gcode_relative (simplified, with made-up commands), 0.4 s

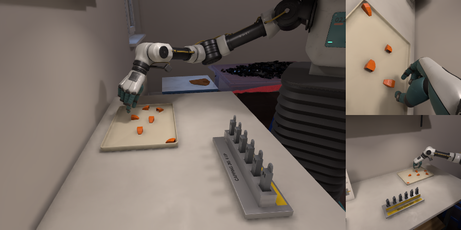R 506 -610 53, 11 -26 -96, 94 35 1, 18, tips 15 23 124, 15 71 125, 6 43 74, -10 40 66, -21 39 59. Base. Camera 993 -53 366, -72 -53 -44, -58 82 -4

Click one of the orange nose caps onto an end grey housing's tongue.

G91 G1 X-2.1 Y6.5 Z0.1 A-6.0 B-1.7 C11.6 S18.5
